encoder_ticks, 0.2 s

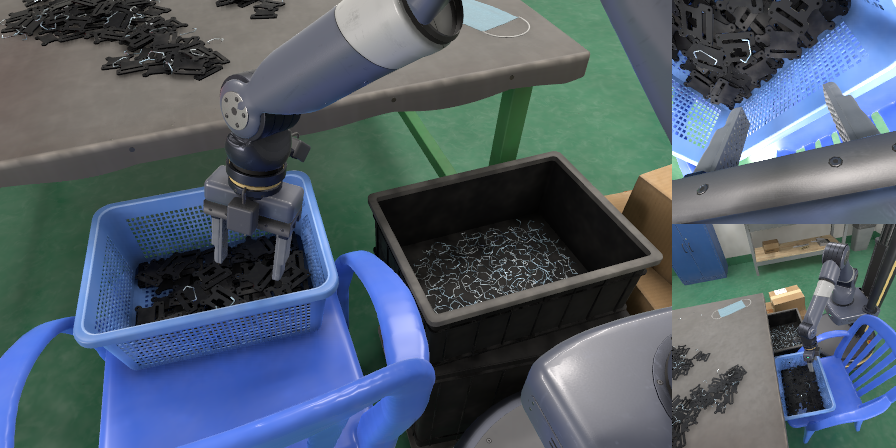R joints -47 53 74 18 48 65, 401 436 609, -9 24 -97, -50 -85 -16, 70. Torso joints 252. Camera -74 408 1117, 70 -14 -70, -25 -97 -6
1517,2652,2885,2251,2595,2786,70,252

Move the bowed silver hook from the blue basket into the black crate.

1550,2720,2837,2324,2572,2793,70,252
